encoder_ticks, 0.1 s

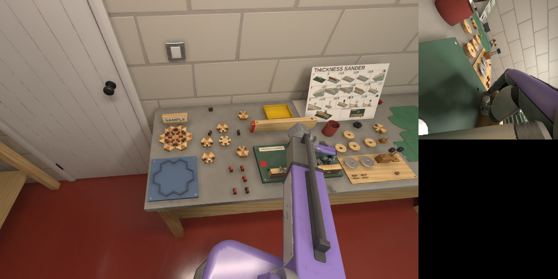R joints -1 74 140 -59 -85 73, 637 -164 45, -34 -41 -84, 39 -88 27, 0, tips 15 33 121, 16 64 123, 7 33 75, -8 29 69, -17 30 60. Torso joints 699. Base. Camera 26 196 831, 57 20 -80, 33 -94 0
2035,2894,140,1373,1082,2875,0,15,33,121,16,64,123,7,33,75,-8,29,69,-17,30,60,699,0,0,2048

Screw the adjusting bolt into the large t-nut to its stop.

2109,2957,171,1622,1033,2627,1,15,31,121,16,63,122,7,33,75,-8,29,69,-17,30,60,699,0,0,2048
